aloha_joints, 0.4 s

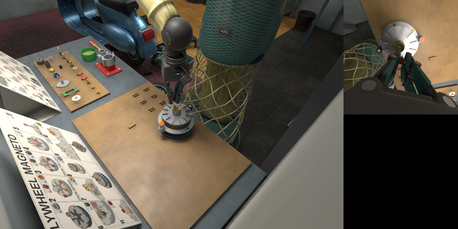R joints 127 26 52 116 -66 -60 33, 628 -33 160, 0 -1 -100, 63 -78 0, 12. Torso joints 682. Base. Camera 1115 208 655, -60 -30 -74, -48 88 3
[2.212, 0.454, 0.900, 2.028, -1.149, -1.056, 0.582, 0.11, 0.682, 0.000, 0.000, 0.000]

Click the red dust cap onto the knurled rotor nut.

[2.187, 0.415, 0.916, 1.989, -1.146, -1.045, 0.564, 0.00, 0.682, 0.000, 0.000, 0.000]
